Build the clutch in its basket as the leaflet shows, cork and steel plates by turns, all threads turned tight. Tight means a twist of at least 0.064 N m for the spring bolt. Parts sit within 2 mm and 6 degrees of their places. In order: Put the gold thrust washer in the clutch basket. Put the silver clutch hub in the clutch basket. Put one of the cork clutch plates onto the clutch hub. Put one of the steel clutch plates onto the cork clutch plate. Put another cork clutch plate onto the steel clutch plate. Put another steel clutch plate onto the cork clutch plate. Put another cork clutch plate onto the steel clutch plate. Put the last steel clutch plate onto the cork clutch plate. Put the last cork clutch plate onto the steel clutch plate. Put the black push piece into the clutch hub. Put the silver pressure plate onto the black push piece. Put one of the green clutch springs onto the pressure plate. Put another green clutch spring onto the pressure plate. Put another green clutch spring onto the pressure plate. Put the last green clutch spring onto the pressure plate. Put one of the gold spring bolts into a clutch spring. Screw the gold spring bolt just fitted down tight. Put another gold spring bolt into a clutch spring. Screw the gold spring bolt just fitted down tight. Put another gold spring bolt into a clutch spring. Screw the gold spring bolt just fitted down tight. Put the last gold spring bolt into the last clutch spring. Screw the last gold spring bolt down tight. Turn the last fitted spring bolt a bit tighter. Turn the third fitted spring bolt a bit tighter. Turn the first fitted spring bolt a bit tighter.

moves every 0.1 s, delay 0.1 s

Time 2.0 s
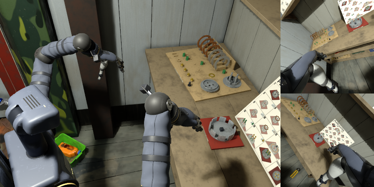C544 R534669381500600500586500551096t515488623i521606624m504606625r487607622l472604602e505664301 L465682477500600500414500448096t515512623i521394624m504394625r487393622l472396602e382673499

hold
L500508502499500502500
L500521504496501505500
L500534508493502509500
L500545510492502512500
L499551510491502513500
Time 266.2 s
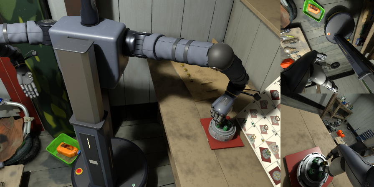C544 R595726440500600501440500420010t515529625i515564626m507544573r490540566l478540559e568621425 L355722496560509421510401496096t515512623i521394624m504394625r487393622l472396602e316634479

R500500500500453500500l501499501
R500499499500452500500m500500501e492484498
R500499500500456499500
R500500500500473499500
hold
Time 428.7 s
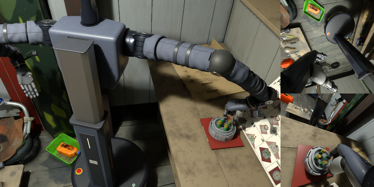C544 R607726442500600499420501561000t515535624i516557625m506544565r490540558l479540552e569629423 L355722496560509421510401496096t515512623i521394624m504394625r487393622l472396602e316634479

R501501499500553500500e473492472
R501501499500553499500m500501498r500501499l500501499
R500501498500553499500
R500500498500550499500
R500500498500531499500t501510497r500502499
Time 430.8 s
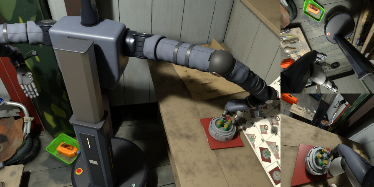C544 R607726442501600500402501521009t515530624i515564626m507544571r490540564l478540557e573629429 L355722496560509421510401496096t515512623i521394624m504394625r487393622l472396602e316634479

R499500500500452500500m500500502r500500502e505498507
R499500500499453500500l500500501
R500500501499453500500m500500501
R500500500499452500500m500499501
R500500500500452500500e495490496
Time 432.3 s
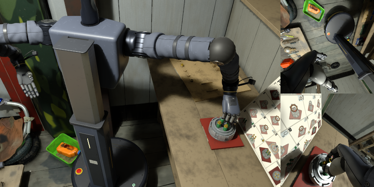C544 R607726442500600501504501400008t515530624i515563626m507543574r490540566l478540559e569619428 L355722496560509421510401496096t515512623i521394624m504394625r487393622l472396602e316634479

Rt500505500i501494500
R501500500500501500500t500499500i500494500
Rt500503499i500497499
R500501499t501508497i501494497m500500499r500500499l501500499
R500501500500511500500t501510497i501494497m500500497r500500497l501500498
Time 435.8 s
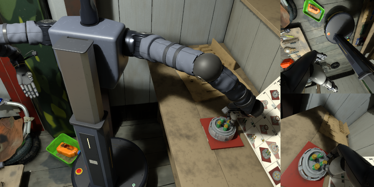C544 R607726442500600500476500597005t515533624i516561626m507545563r490543556l478542551e561626415 L355722496560509421510401496096t515512623i521394624m504394625r487393622l472396602e316634479

R499501500500452500500
R499500500499452500500
R499500500499452500500e520506523
R500500500499452501500t500499500i499501500m500500503r500498504l500499503
R500500500499452500500m500499504r500499503
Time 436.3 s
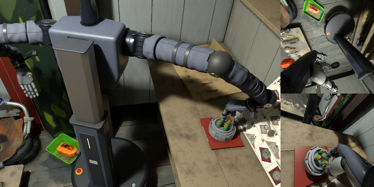C544 R606726442501600500408501539008t515531624i516563625m507545563r490543556l478542551e572630427 L355722496560509421510401496096t515512623i521394624m504394625r487393622l472396602e316634479

R500500500499452500500m500498505r500498506l501498506e507497512
R500500500499452500500m499499506r500499504
R500500500500452500500r500500504l500500503
R500500500500453500500m500501504r500500502l500500502e499493501
R500500500500453500500m500500502r500500502l500500502
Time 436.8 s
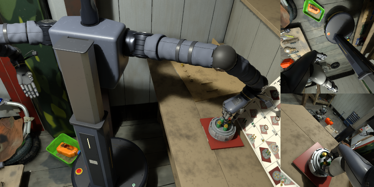C544 R607726442500600501414501449008t515530624i515564625m506543571r490541563l478540557e574627431 L355722496560509421510401496096t515512623i521394624m504394625r487393622l472396602e316634479

R500500500499452500500m500500502
R500500499499452499500m500501502r500500502e494488495
R500500500500453499500r500499501
R500500500500456500500r500499501
R500499501500473500500
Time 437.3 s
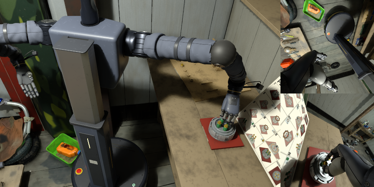C544 R607726442500600501488501401009t515530624i515564625m507544574r490541566l478540559e570619429 L355722496560509421510401496096t515512623i521394624m504394625r487393622l472396602e316634479

hold
hold
hold
R500500499500500500500
hold
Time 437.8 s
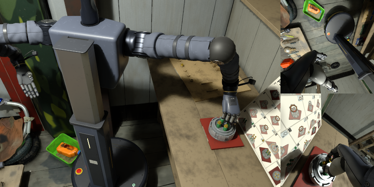C544 R607726442500600501504501400009t515530624i515564625m507544574r490540566l478540559e570618428 L355722496560509421510401496096t515512623i521394624m504394625r487393622l472396602e316634479

R499500500t500504500i500497500
R500501500500502500500
Rt500504500i501496500
R500500500500502500500t500499500i500496500
R500500499500503500500
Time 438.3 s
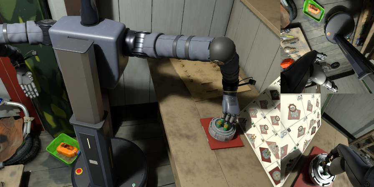C544 R607726442500600501502501400004t515533624i516560625m507544574r490540566l478540559e570619428 L355722496560509421510401496096t515512623i521394624m504394625r487393622l472396602e316634479

R500500499i500496500
R500500500500502500500i500496500
R500500500500502500500t500501500i500499500
R500500501500512500500t501509498i501494498m500500499r500500499e502507500
R500500501500529500500m500500498r500500498l501500499
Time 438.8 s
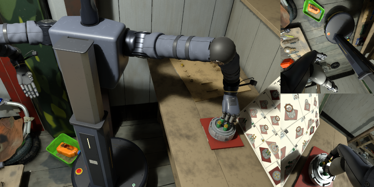C544 R607726441500600501495501400004t515531624i516557626m507544574r490540566l478540559e570620428 L355722496560509421510401496096t515512623i521394624m504394625r487393622l472396602e316634479

R500501501500533500500t501509498i501493498m500500497l501500498
R500501500500525500500t501509497i501492497m500500497r500500498l500500498
R500500500500519500500t503510497i501491497m500500497r500501498l500500498
R500500500500517500500t505511497i502490496r500501498l500500498
R500500500500516500500t505513497i502489496m500500498r500501498e502507500
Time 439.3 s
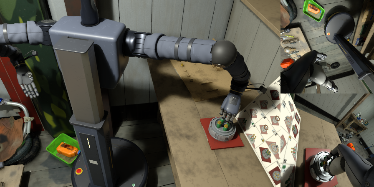C544 R607726442501600500452501412001t512533624i516555625m507544570r490540563l479540557e573623430 L355722496560509421510401496096t515512623i521394624m504394625r487393622l472396602e316634479

R500500501500516500500t506514496i502488495l500501498
R500500501500516500500t506515495i502487495r500500498
R500500500501516500500t507516495i502486495m500500499
R500500500501516500500t507517495i502485494m500500498
R500500500500516500500t508518494i502484493r500501499l500500499
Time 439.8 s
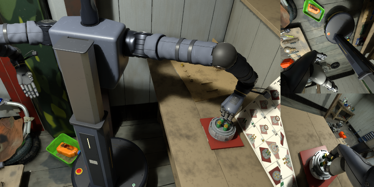C544 R606726442501600500425501434001t511534624i517555625m507544568r490541560l478541554e574626431 L355722496560509421510401496096t515512623i521394624m504394625r487393622l472396602e316634479

R500501501500512500500t509519494i503483493
R501501501500506500500t510521493m500500499r499501499
Rt511522492i504482492r499500499
Rt511523492i503480491m500500499r500500499l500500499
hold
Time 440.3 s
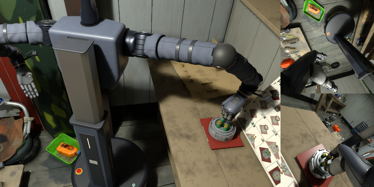C544 R606726442501600500416501446000t511534624i516555625m507544566r490542559l478541554e574627431 L355722496560509421510401496096t515512623i521394624m504394625r487393622l472396602e316634479

Rt506512497i502489496
R500501500500499500500t499499500i499499500l500500501
R500501499500498500500t499498500i499501500m500500501r499500501
R501501500501498500500t500497500i499503500
Rt501497500i499504500
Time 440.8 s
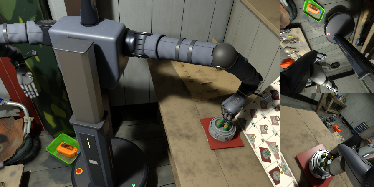C544 R606726442501600500417501444003t510532624i517556625m507544566r490542559l478541554e574627431 L355722496560509421510401496096t515512623i521394624m504394625r487393622l472396602e316634479

R500500501500499500500t502496500i498507500m500500502r500500502l501500501
Rt503499500i498507500r501498503l501499503
Rt503500500m500500502r501498503l501499504
Ri500502500m500500502r500498503l500499504
R500494500t502499500i500501500r500500502l500500502
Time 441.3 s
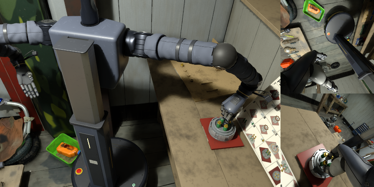C544 R607726442501600500418501443010t513529624i515564625m507544569r490540563l479540557e574627431 L355722496560509421510401496096t515512623i521394624m504394625r487393622l472396602e316634479

R499482501m499500502r500500502l500500501e494495492
R497475510500502500500m499500502l501500501e493494491
R493477526500505500500m500500502r500500502
R490484540500508501500m500500502
R489492548500509501500m500500502
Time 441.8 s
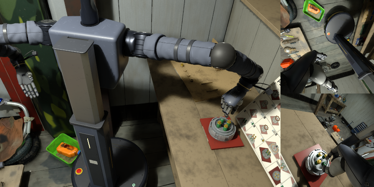C544 R604716450501600500415501447011t515528624i515565625m506544572r490540566l479539559e572624430 L355722496560509421510401496096t515512623i521394624m504394625r487393622l472396602e316634479

R488497551500509500500
R488499551501509500500m500500502
R487499551501509501500e511514515
R486499551501509501500e511516516
R487499551501509500500e511516518
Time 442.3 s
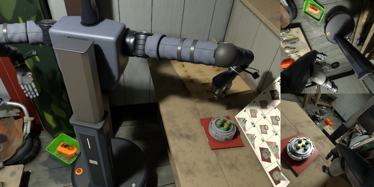C544 R597715478500600500407500463011t515529624i515565625m506544574r490540566l479539560e578631438 L355722496560509421510401496096t515512623i521394624m504394625r487393622l472396602e316634479

R487500550500510500500
R487501550500510500500
R486502550501509500500
R486502550501509500500
R485503550501509500500
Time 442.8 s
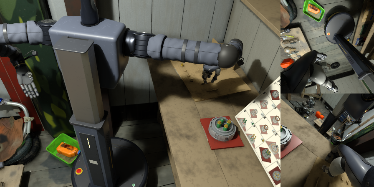C544 R590715506500600500402500480011t515529624i515565625m506544574r490540566l479539560e584639451 L355722496560509421510401496096t515512623i521394624m504394625r487393622l472396602e316634479

R485504550500509500500
R485505550500509500500
R484506550501509500500
R484507549501509500500
R484507548500509500500
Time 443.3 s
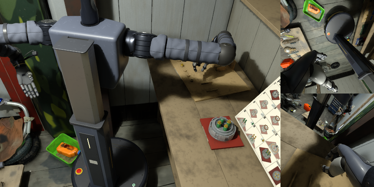C544 R581718534500600500400500498011t515529624i515565625m506544575r490540566l479539560e587649469 L355722496560509421510401496096t515512623i521394624m504394625r487393622l472396602e316634479

R483508548500509500500
R483509549500509500500e497510537
R483509549500509500500e495509538
R483508547501509499500e493512535
R483509545501508499500
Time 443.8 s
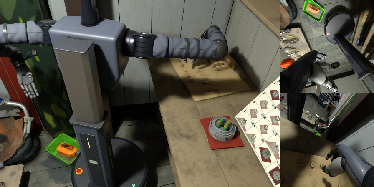C544 R572723562500600499401500515011t515529624i515565625m506544575r490540566l479539560e584656489 L355722496560509421510401496096t515512623i521394624m504394625r487393622l472396602e316634479

R487512536501507499500
R492515522
R496514509500502500500
R499507502
hold
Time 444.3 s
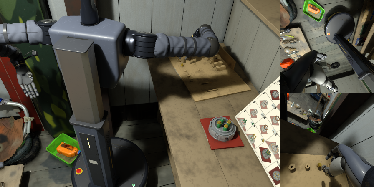C544 R566729576500600499403500524011t515529624i515565625m506544575r490540566l479539560e581661499 L355722496560509421510401496096t515512623i521394624m504394625r487393622l472396602e316634479

hold
hold
R500508501501500500500
R501516501
R500519500
